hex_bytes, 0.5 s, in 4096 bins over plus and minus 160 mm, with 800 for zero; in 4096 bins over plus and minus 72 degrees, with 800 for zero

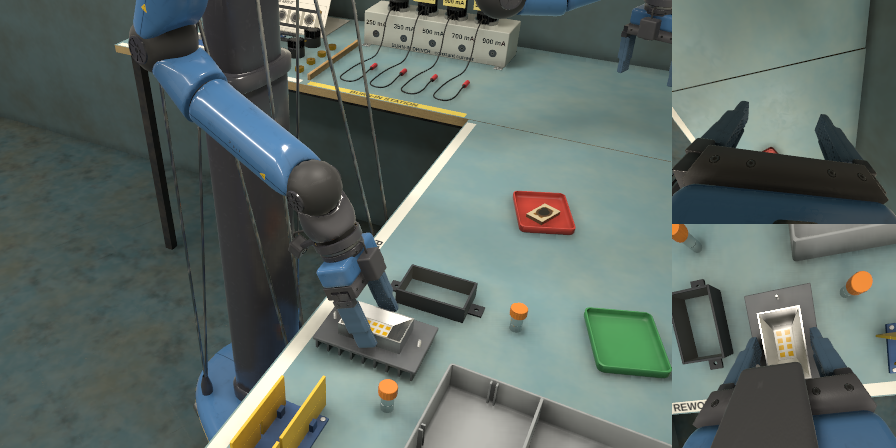R 58 668 717, 39 90 -19, -44 0 -90, 71. L 620 508 1263, 5 100 0, 65 -4 -76, 94. Base. Camera 712, 0 57 82, 100 0 0

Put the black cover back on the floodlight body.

91769D6F2800800800000800800800800800800000800800800
